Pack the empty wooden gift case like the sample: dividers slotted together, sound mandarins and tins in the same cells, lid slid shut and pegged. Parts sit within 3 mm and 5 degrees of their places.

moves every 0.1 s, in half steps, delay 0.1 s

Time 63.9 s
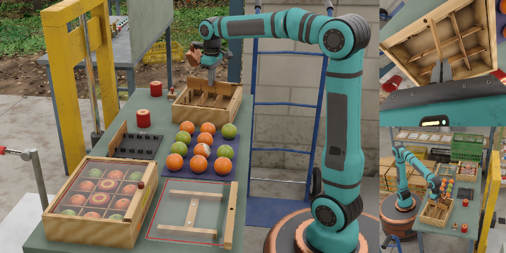C527 R521657659499600500452500412003

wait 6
R501496494
hold
hold
hold
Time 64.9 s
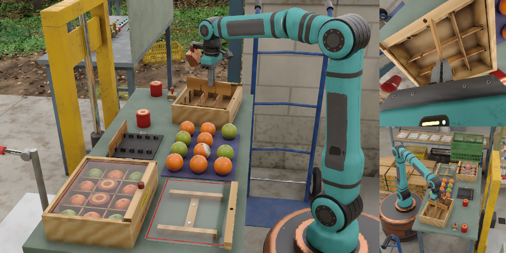C527 R521657659499600500453500412003

hold
R499514498
R499530498500498500500
R499536498500488500500
R500530500500478500500
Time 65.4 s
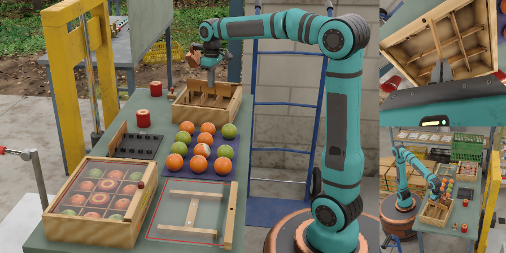C527 R520659659499600500453500412003

R503520500500470500500
R503516500500470500500
R503516500501478502500
R502522499
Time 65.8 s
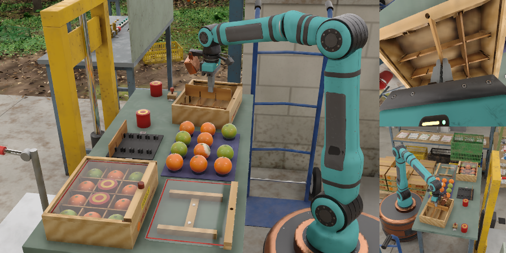C527 R521664659500600500467499405003

R502532499
R500540497
R500548497
R500550497
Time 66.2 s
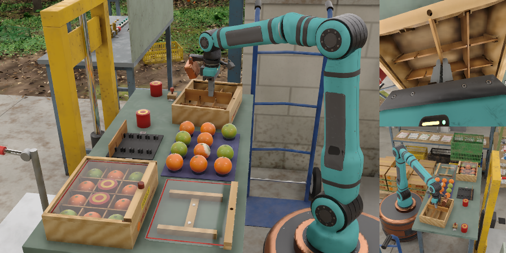C527 R521669660499600500472500404003

R502542496
R502528496500500500500
hold
R500504497
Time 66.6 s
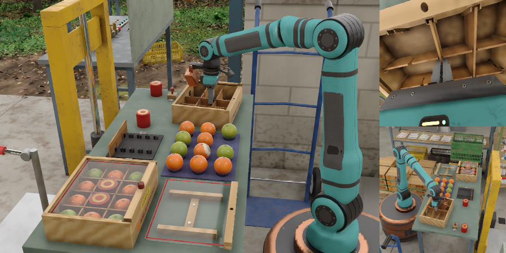C527 R521678660499600500472500404003

R500500497
hold
hold
R502498499
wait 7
R500498497500500500517
hold
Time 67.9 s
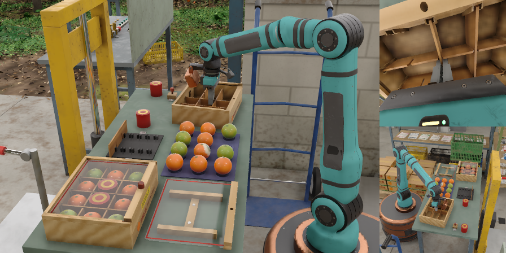C527 R521679660499600500472500404003

R500498497
R500498497
R500492497
R500468497
R499438496500502500500
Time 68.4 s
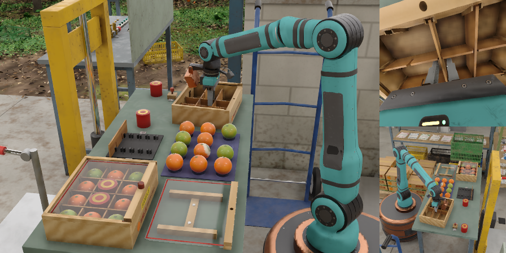C527 R520679660499600500472500404020

R489410486500506500500
R471400472500514500500
R439420446500528500500
R410450425500542500500
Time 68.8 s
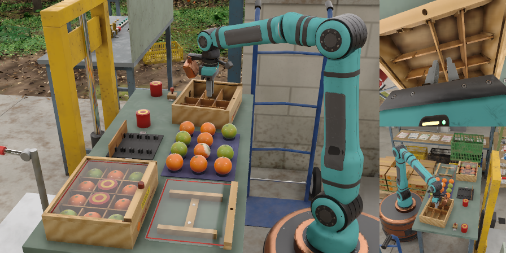C527 R519668659499600500470500405020

R390476408500552500500
R383488403500554500500
R383494398500556500500
R381498397498556501500
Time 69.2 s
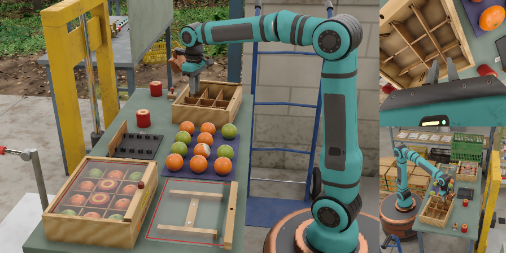C527 R500659644500600501443500418020

R381498397498556501500
R380498398498556501506
R380498398498558501500
R380498398498558501500
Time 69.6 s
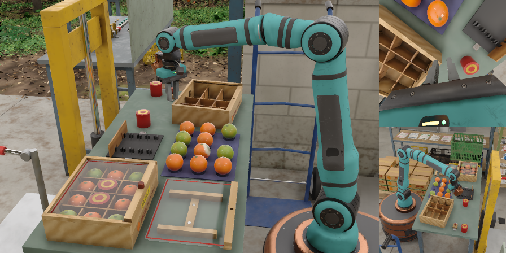C527 R479659626500600500418500443026

R380498398498556501500
R381498400500556500500
R384502400500556500500
R386504403498554501500
